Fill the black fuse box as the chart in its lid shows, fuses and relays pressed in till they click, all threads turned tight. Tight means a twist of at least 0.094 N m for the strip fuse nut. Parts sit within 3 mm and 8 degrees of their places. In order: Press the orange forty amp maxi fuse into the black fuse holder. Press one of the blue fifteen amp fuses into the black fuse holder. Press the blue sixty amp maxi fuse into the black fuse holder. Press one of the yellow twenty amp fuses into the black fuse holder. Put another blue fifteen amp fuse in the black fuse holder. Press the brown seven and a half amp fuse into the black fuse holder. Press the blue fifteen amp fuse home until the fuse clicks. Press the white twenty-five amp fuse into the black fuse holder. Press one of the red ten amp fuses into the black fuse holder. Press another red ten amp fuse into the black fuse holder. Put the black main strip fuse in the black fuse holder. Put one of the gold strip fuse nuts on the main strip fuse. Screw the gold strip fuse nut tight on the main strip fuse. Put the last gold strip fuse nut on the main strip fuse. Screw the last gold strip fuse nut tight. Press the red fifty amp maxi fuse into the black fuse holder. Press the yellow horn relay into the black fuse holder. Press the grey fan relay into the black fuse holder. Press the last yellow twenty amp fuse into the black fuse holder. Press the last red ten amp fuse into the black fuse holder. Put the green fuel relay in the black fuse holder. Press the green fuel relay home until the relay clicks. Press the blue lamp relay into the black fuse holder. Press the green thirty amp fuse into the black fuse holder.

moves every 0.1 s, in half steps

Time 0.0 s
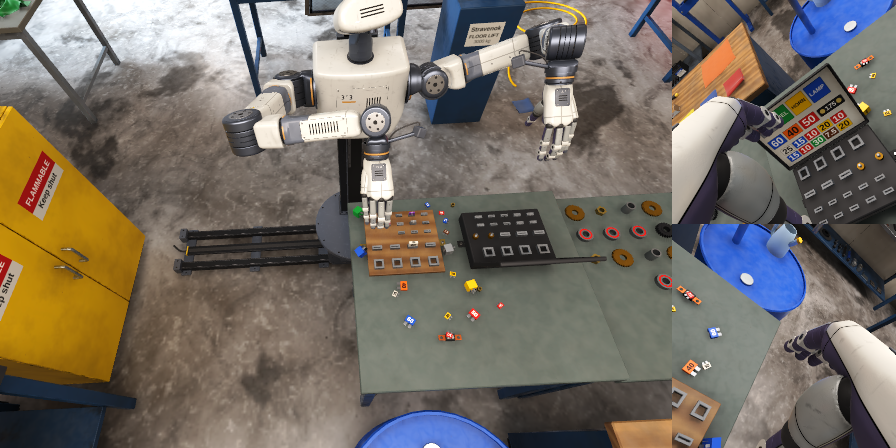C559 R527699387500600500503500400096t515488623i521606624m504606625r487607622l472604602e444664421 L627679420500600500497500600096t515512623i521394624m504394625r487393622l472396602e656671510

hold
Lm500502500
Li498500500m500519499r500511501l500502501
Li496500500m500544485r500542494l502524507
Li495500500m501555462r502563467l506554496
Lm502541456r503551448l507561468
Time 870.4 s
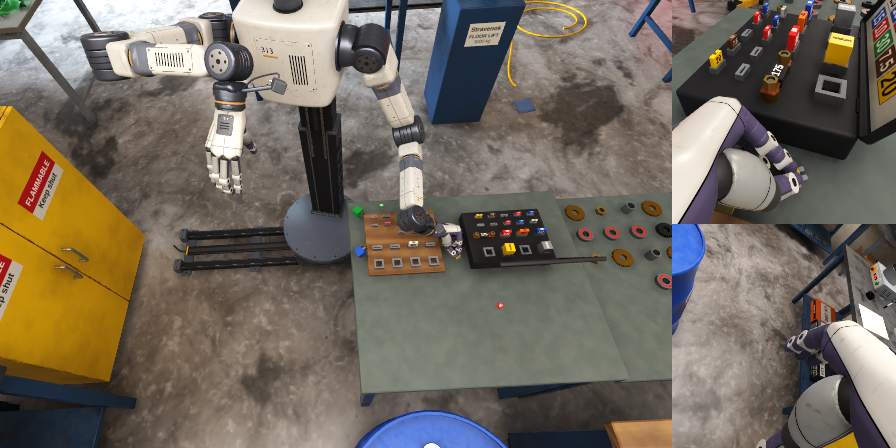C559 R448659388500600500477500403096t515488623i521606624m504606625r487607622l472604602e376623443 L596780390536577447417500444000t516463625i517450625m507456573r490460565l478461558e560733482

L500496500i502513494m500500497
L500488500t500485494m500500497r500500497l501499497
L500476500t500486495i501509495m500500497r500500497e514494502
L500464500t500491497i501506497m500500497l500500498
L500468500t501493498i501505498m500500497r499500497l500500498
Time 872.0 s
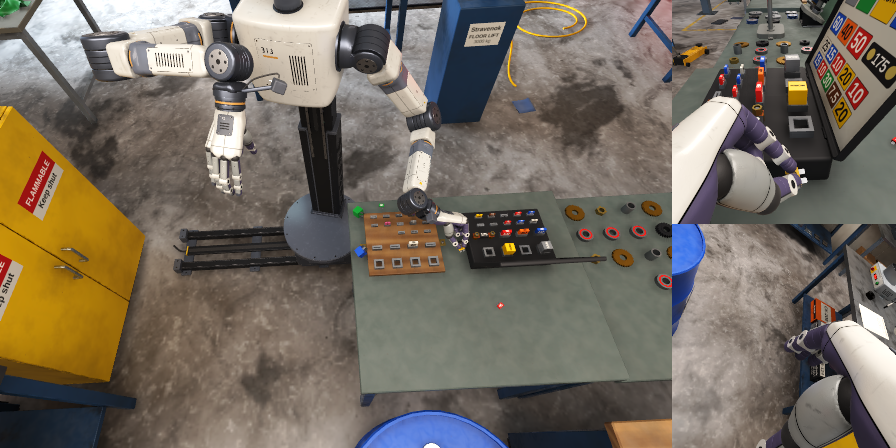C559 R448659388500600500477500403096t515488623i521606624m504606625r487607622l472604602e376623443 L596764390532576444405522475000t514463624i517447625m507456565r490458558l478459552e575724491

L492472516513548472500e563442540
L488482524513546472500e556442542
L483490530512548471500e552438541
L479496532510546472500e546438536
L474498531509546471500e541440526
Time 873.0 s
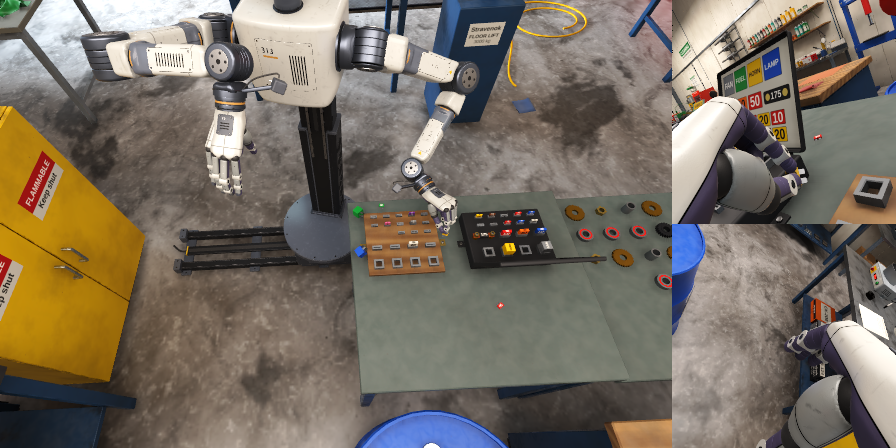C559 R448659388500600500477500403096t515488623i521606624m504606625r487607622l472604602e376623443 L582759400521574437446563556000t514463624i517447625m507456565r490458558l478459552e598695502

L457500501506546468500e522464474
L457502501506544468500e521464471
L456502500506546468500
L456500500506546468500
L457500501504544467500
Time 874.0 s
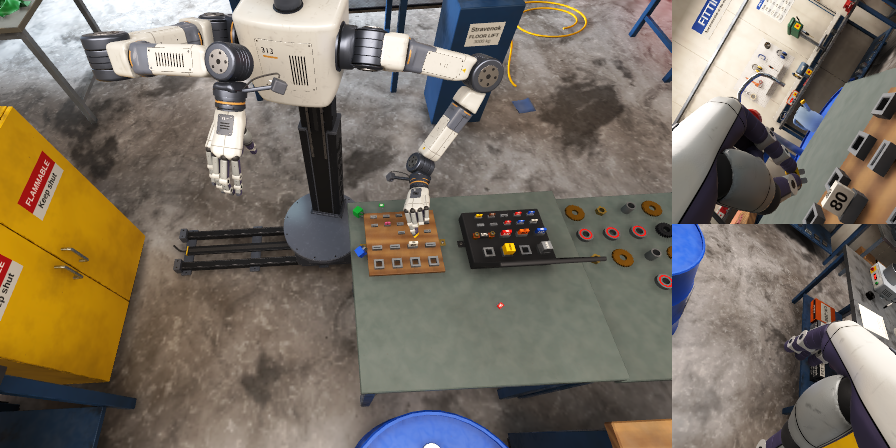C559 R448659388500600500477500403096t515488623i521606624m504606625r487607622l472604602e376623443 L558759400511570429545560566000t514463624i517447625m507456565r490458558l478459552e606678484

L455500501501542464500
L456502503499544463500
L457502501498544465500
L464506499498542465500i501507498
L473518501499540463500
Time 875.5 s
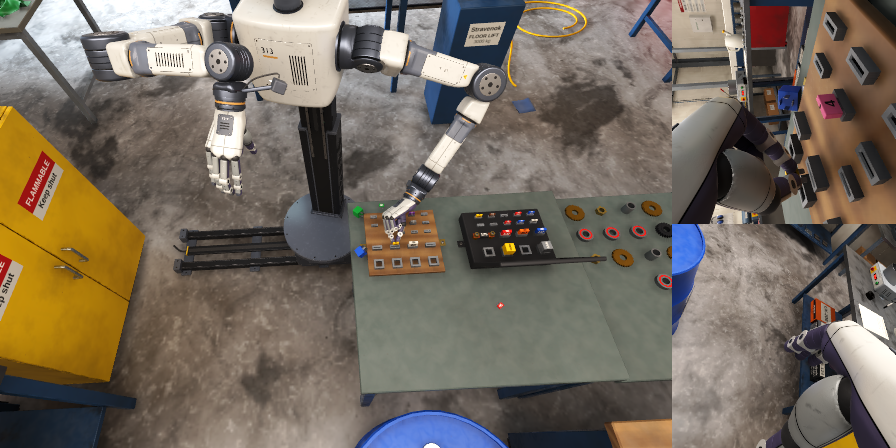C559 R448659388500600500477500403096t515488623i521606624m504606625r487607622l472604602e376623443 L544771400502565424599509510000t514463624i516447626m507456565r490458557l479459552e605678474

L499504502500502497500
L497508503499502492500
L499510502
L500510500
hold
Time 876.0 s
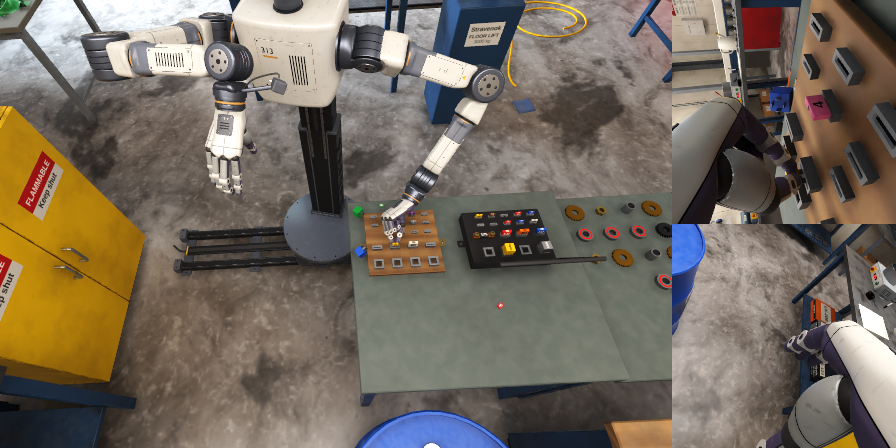C559 R448659388500600500477500403096t515488623i521606624m504606625r487607622l472604602e376623443 L543773400504564424599505509000t514463624i516447626m507456565r490458558l479459552e605680476

hold
hold
L500504500
L500506500m500500501
L500506500t501496499i500502499m500500503r500500502l501500501
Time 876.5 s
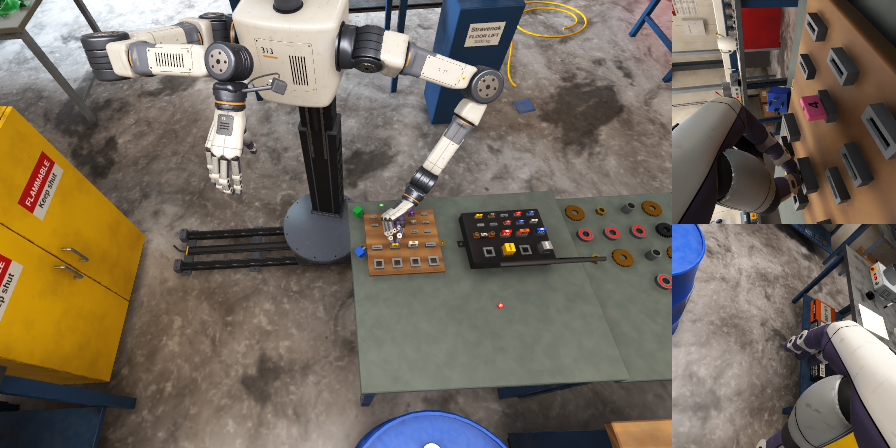C559 R448659388500600500477500403096t515488623i521606624m504606625r487607622l472604602e376623443 L543774400504564424599505509000t514463624i516447626m507456565r490458558l479459552e605681476

Lt501501500i500496500m500500506r500503503l501502503
Lt501504500i499492500m500500506r500500505l501502506
Lt500505500i499492500m499500506r500501503l500501505
Lm500501504r500500502
Lm500500502r500500502l500500502
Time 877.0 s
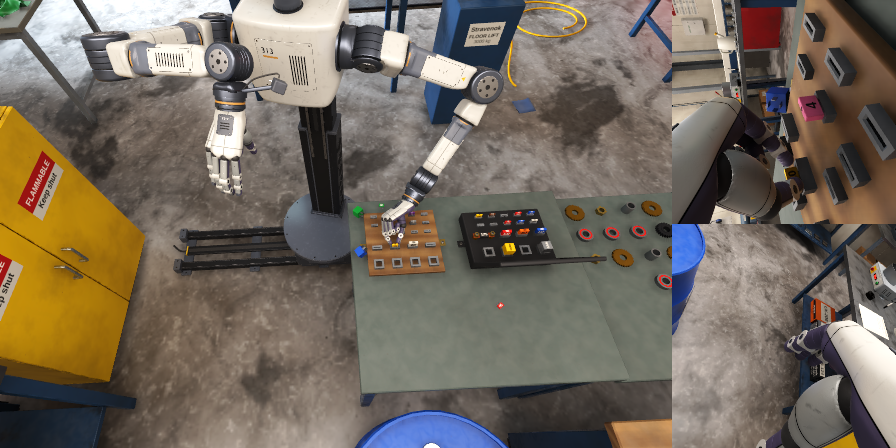C559 R448659388500600500477500403096t515488623i521606624m504606625r487607622l472604602e376623443 L543774400504564424599505509005t515467624i516439626m506456574r490459564l479461559e605681476

Lm500500501r500500502
L500498500r500500502
L500484500r500500502
L500472500
L500464500r500500501
L500464500
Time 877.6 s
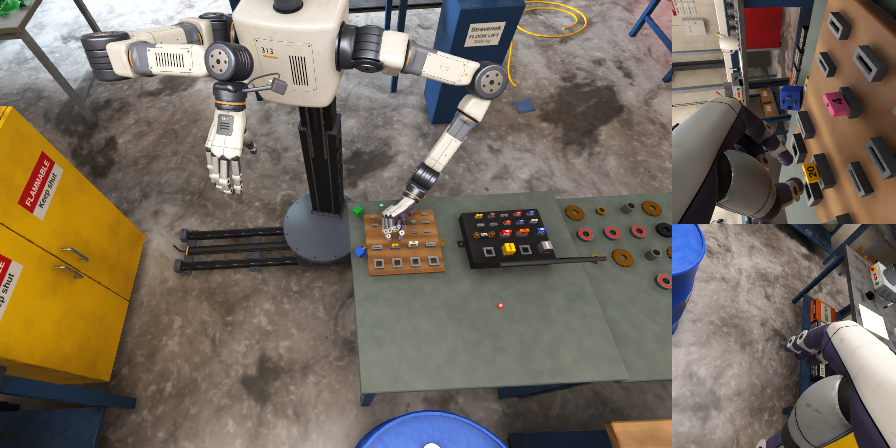C559 R448659388500600500477500403096t515488623i521606624m504606625r487607622l472604602e376623443 L544768400504565424599505509005t515468624i515439626m506456574r490459566l479461559e606676475

L499476502
hold
hold
hold
L500500500e500510516
Le500522534
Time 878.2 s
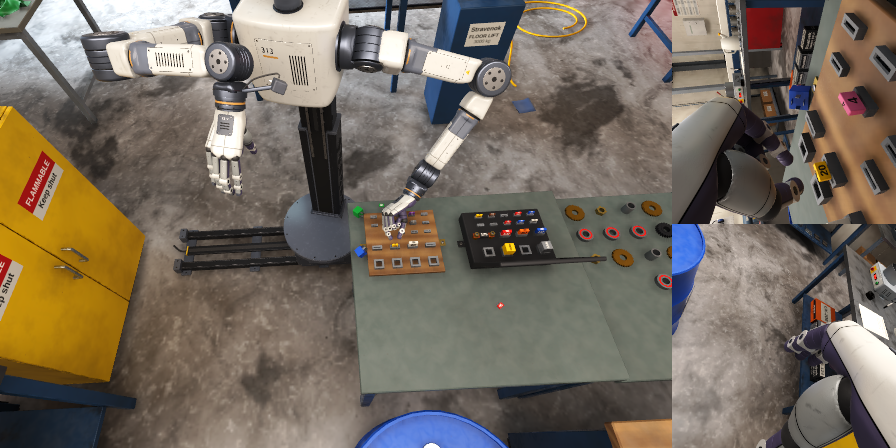C559 R448659388500600500477500403096t515488623i521606624m504606625r487607622l472604602e376623443 L543766400504564424599505509005t515468624i515439626m506456574r490460566l479461559e607673474

Le498530546
Le496532546
Le495528540
Le494524532
Le494520526
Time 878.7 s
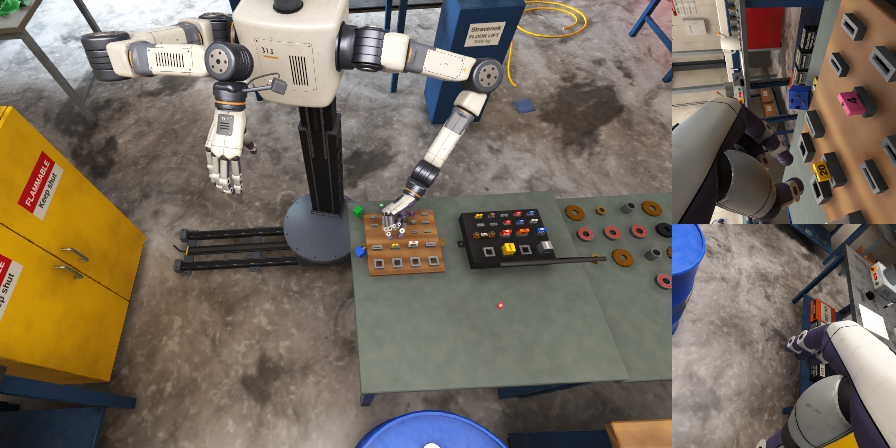C559 R448659388500600500477500403096t515488623i521606624m504606625r487607622l472604602e376623443 L543766400504564424599505509005t515468624i515439626m506456574r490460566l479461559e605681485

Le495516522
Le496514517
hold
Le497508513
Le496510515
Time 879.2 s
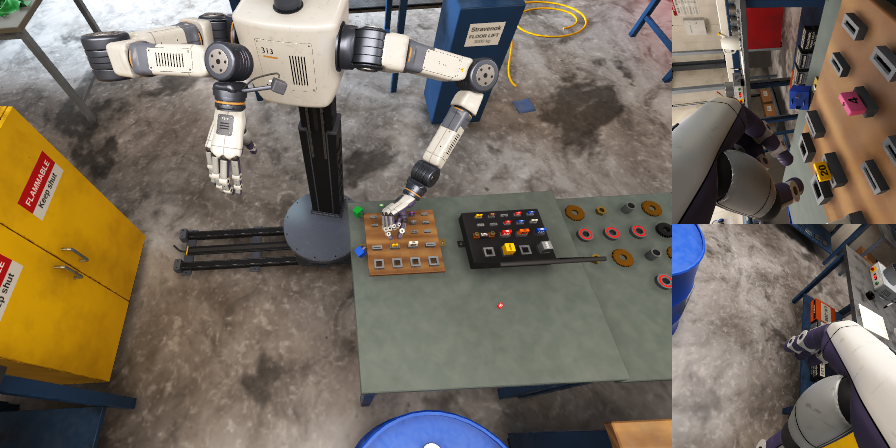C559 R448658388500600500477500403096t515488623i521606624m504606625r487607622l472604602e376623443 L543766400504565424599505509005t515468624i515439626m506456574r490460566l479461559e604684489

hold
hold
hold
hold
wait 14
L497498497499510507500t501501500i500499500
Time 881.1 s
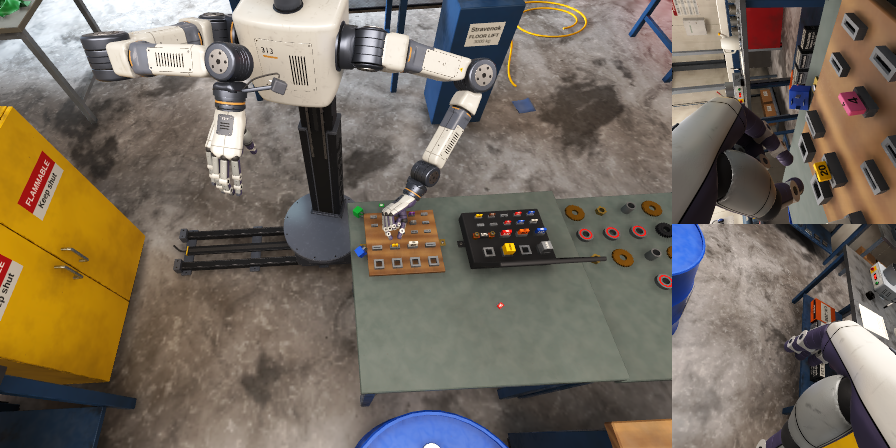C559 R448659388500600500477500403096t515488623i521606624m504606625r487607622l472604602e376623443 L543766400503564424599506509005t515468624i515439626m506456574r490460566l479461559e604685490

L494496495497522516500
L493492489494532526500t500501500
L493490486490540534500
L495490488489540532500e490508443
L492492491487534528500e486522452
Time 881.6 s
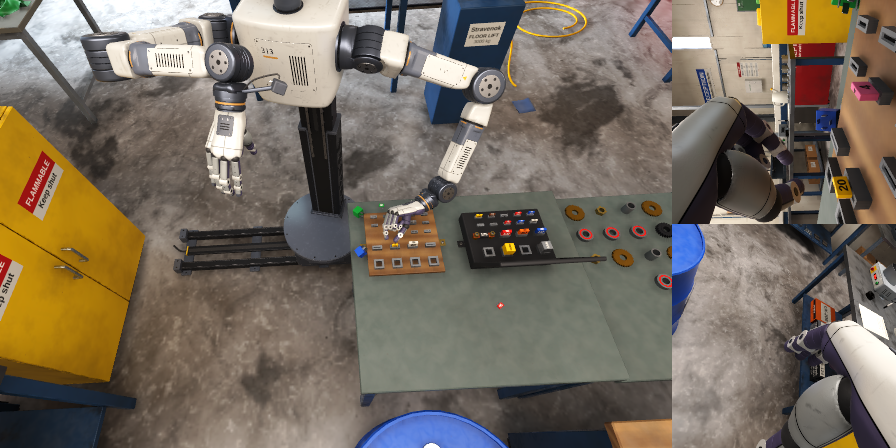C559 R448659388500600500477500403096t515488623i521606624m504606625r487607622l472604602e376623443 L540763397464554424593529476006t515469624i516438625m506456574r490460566l479461559e605680473

L489494494488530527500e481526448
L491492495502508520500e490496455
L495490496528480507500e504460470
L501492498541460498500e513440490
L503492503540450492500
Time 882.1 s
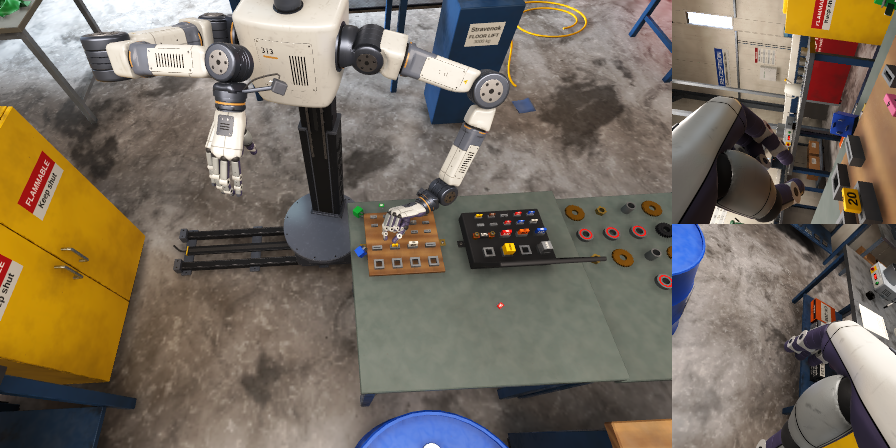C559 R448659388500600500477500403096t515488623i521606624m504606625r487607622l472604602e377623443 L539761396467562429591541493006t515469624i516438625m506456574r490460566l479461559e604675464

L503496505533450491500
L502498504525456492500
L502498501520460491500
L501498498516462490500
L501498498510462491500
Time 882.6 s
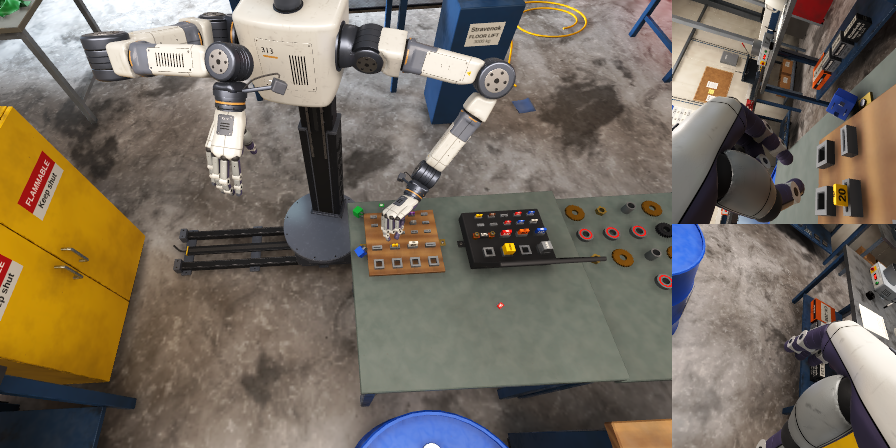C559 R448659388500600500477500403096t515488623i521606624m504606625r487607622l472604602e376623443 L541761397499577436588531536006t515469624i516438625m506456574r490460566l479461559e606667465

L502498501510460491500e499512507
L502498501509458489500
L503500500504450485500
L504502498501442480500
L504504501499440476500
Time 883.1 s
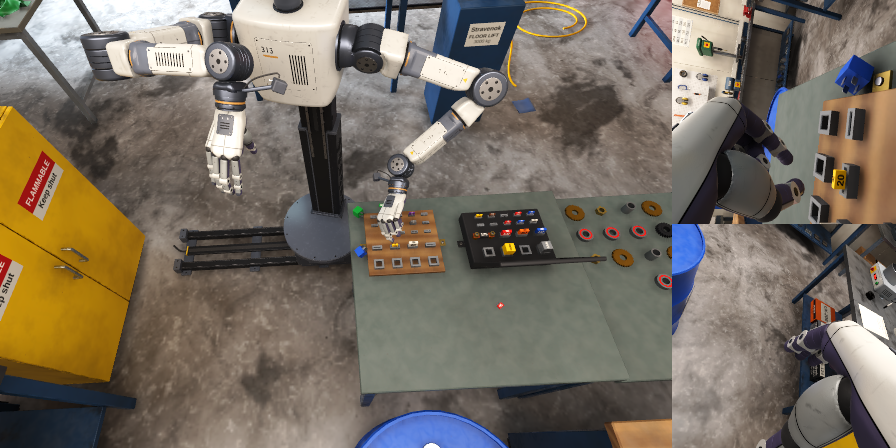C559 R448659388500600500477500403096t515488623i521606624m504606625r487607622l472604602e376623443 L543761397535578448566519573006t515469624i516438625m506456574r490460566l479461559e605677468

L504504501497440479500
L506504499495440488500
L507500498496446502500
L509500495503460528500
L510498491510472550500
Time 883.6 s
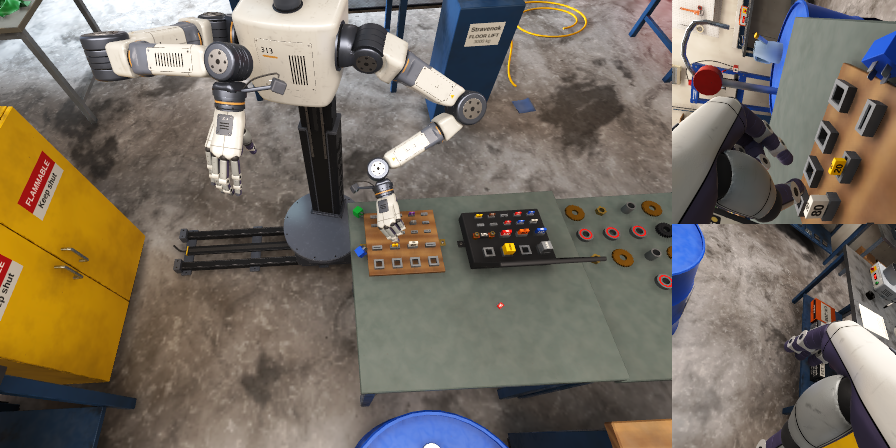C559 R448659388500600500477500403096t515488623i521606624m504606625r487607622l472604602e376623443 L545762398549582469526520595006t515469624i516438625m506456574r490460566l479461559e597698472

L513498490517476558500
L512500492519476558500
L510500491521474556500
L509502492520476551500
L508512494516482537500
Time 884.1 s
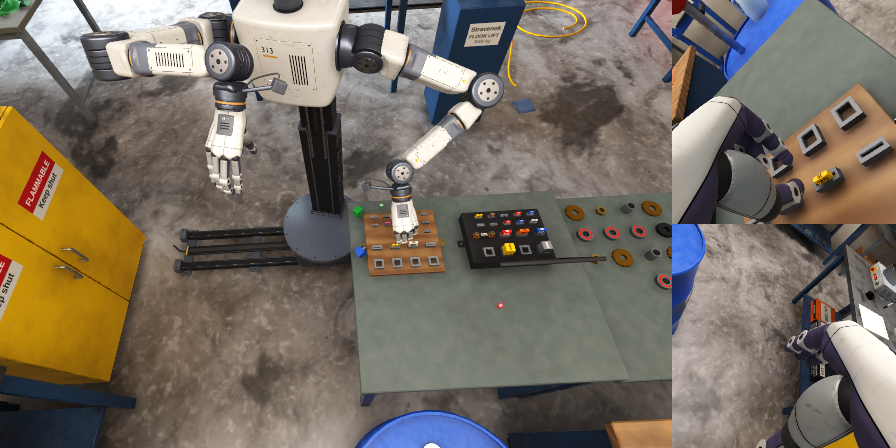C559 R448659388500600500477500403096t515488623i521606624m504606625r487607622l472604602e376623443 L546763396507599491496509600006t515469624i516438625m506456574r490460566l479461559e603682470

L505520497511488522500
L501514498504494511500
hold
L500500500500500500500
hold
hold
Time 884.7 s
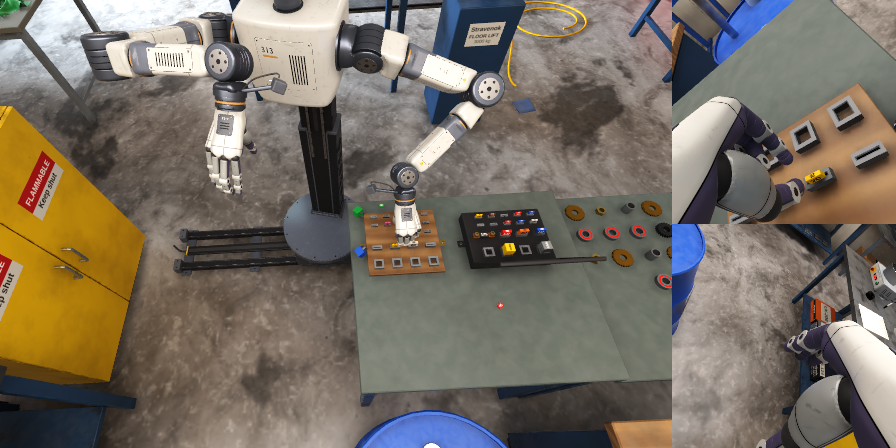C559 R448659388500600500477500403096t515488623i521606624m504606625r487607622l472604602e376623443 L546765396500600495492505600006t515469624i516438625m506456574r490460566l479461559e604681470

L494518501
L487536500
L489540501
L494532501
L497518500500502497500
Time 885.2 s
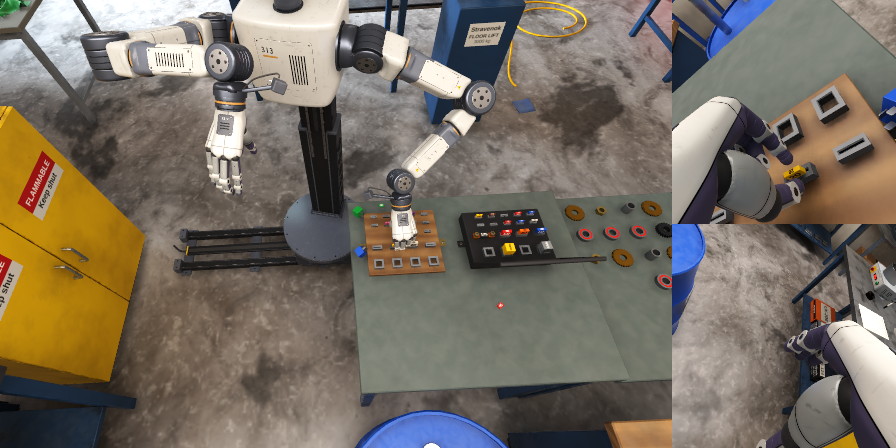C559 R448659388500600500477500403096t515488623i521606624m504606625r487607622l472604602e376623443 L544773396500600495492505600006t515469624i516438625m506456574r490460566l479461559e601690472

hold
L500500500500500500500
Lt500496500i500505500
hold
Lt500496500i501506500
Lt500496500i501506500
